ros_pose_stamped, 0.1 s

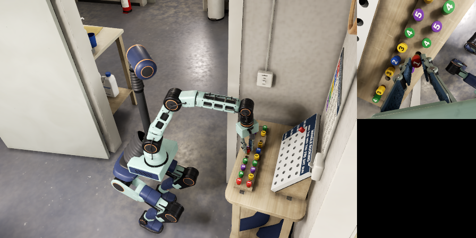R 560 79 869, 8 1 -100, -70 -71 -6, 24. Base. Camera 748 -1003 2115, -34 65 -68, 92 38 -10
pose: {position: {x: 0.5603, y: 0.0795, z: 0.8694}, orientation: {x: -0.924, y: 0.380, z: -0.034, w: 0.019}}
gripper: {position: 0.0238}
base: {forward: 0.0000, left: 0.0000, turn_left: 0.000}

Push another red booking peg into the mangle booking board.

pose: {position: {x: 0.5699, y: 0.0848, z: 0.8966}, orientation: {x: -0.919, y: 0.377, z: -0.108, w: 0.049}}
gripper: {position: 0.0003}
base: {forward: 0.0002, left: 0.0000, turn_left: 0.000}
